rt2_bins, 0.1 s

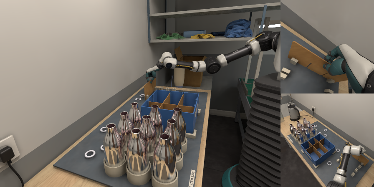R 572 -660 1023, 7 -10 -99, 61 -78 12, 0, tips 15 42 123, 24 52 125, 6 53 125, -10 40 62, -21 39 56. Base. Camera 1222 406 1409, -43 -83 -36, -88 48 -5

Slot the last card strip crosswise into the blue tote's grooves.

0 128 129 140 128 128 130 255 128 128 128 128 128 128 128 128 128 128 128 127 128 128 128 128 128 128
